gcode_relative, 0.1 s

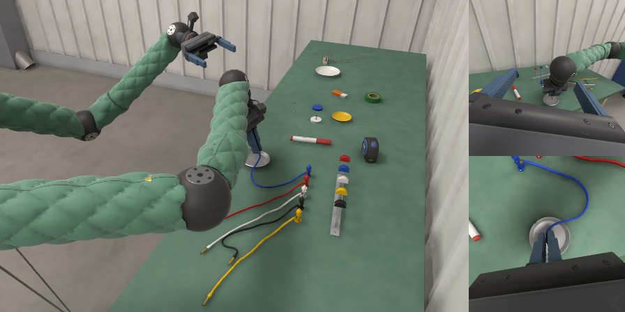R 904 16 49, 21 -34 -91, -85 -52 0, 6. L 865 235 275, 33 -94 -7, -93 -32 -17, 110. Camera 481 -840 707, 31 75 -58, 92 -38 -1

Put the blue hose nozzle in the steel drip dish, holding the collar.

T1 G91 G1 X0.0 Y0.1 Z0.0 A0.0 B0.0 C0.0 S0.2
T2 G91 G1 X0.0 Y0.1 Z0.0
